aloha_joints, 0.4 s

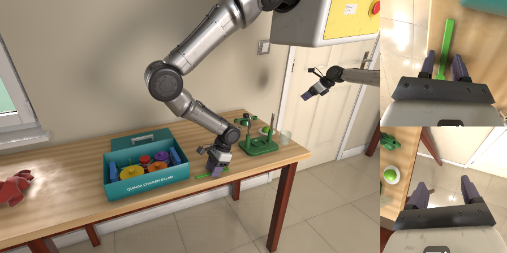R joints -43 14 17 124 43 -49 147, 238 -342 161, 61 21 -77, 32 -95 0, 70. L joints 16 57 -104 108 5 -71 -1, 90 363 19, 3 36 -93, 100 -10 0, 38. Torso joints 581. Base. Camera -473 706 568, 81 -36 -46, -43 -90 -5
[0.283, 0.986, -1.818, 1.878, 0.092, -1.236, -0.023, 0.40, -0.754, 0.245, 0.298, 2.168, 0.745, -0.855, 2.561, 0.75, 0.581, 0.000, 0.000, 0.000]

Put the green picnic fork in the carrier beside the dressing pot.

[0.283, 0.986, -1.817, 1.878, 0.092, -1.236, -0.024, 0.11, -0.754, 0.245, 0.299, 2.168, 0.745, -0.855, 2.561, 0.75, 0.581, 0.000, 0.000, 0.000]
